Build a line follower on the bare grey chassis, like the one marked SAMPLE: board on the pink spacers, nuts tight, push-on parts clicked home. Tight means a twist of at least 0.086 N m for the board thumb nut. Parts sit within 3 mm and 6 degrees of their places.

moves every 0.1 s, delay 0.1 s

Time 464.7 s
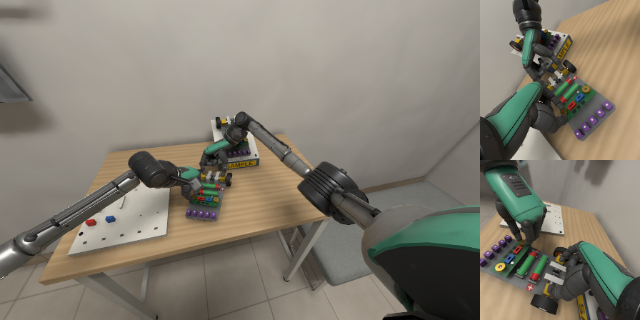C539 R479607373496594467401500512037t516512624i515583625m506543575r490540566l479539559e550568320 L466607345499600500457500410003t515466624i515439625m506456569r490460560l479460554e404567257 E476534

Ri499500500 L500501502500535498500t501496499i501505499m500501500r500500499l501500500
L500501501500516498500t500501500i500500499m500500502r500500502l500500501
Lt500501500i500499500r500500502
L500502501499501500500t500502500i500498500l500500501
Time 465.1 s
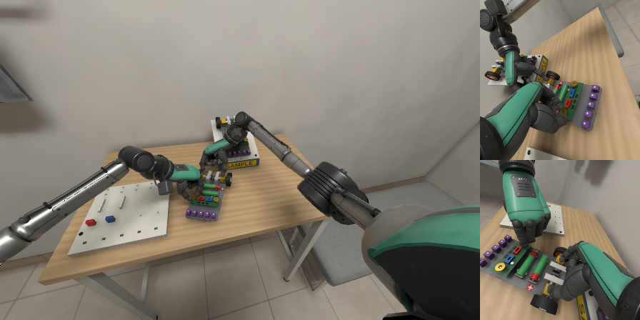C539 R479607373496594467401500512037t516511624i515583625m506543575r490540566l479539559e550568319 L466607345501600501424501435005t515467624i515438625m507456569r490460560l479460554e404565258 E476534

L500501501t500502500i500498500
hold
L500500501500499500500
Rt495500500i500499500 L500500501500484500500t500501500
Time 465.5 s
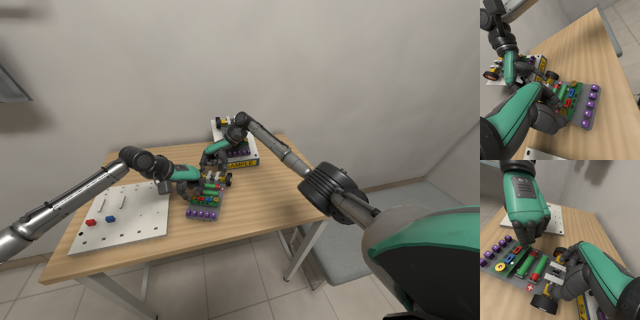C539 R479607373496594467401500512037t516511624i515583625m506543575r490540566l479539559e550568319 L466607345500600500424500435008t515469624i516436625m507456569r490460561l479460555e404565259 E476534

L500501501500464500500t500502500m500500502r500500502l500500502
L500501501500452501500m500501503l501501503
Ri501500500 L501500501501449501500m500501503r500500502
L501500501501448500500t500501500i499499500m500500502r500500502l500501502e515509508
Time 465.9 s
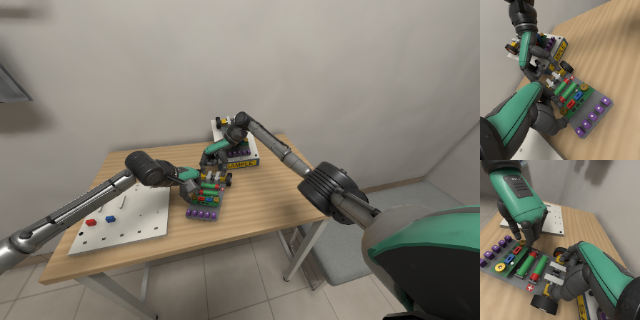C539 R479607373496594467401500512037t516511624i515582625m506543575r490540566l479539559e550568320 L466607345500600500467500406010t515471624i515435625m507457572r490460563l479461557e403566257 E476534

L501499501501448500500t500499500i499501500m500500502r500500503l500500503
L501500501500448501500t500496500i500504500l500500502
L501500501500449501500
Rt496501500 L501500501500465501500i500504500
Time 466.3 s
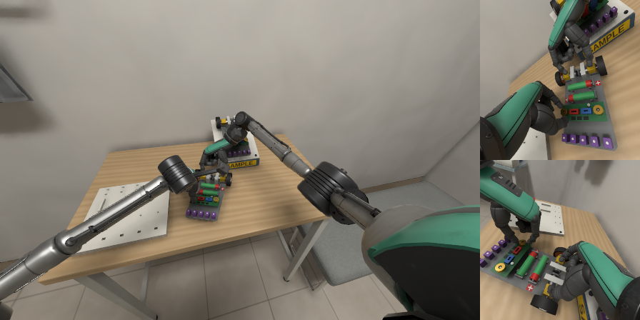C539 R479607373496594467401500512037t516511624i516582625m506543575r490540566l479539559e550568319 L466607345501600501540501408007t515469624i515437625m507457574r490460566l479461559e412570261 E476534

Li500503499
Ri499500500 L500501501499513501500t501493498i501508497m500500498r500499498l500500498e490495497
L499501501499536501500m500500497r500500497l501500497
L499501501499547500500i501507498m500500497
